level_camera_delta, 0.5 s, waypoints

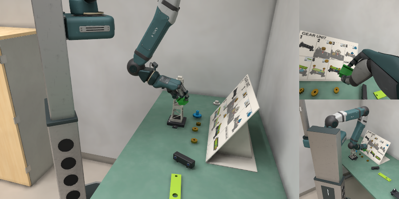R 144 385 930, 53 82 20, 70 -29 -65, 16, tips 15 26 124, 15 69 125, 6 45 63. Base. Camera 1355, 1 39 92, 100 -2 0

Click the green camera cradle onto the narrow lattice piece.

R524401637501459524485t501517495i502483495m500500500 B500500500
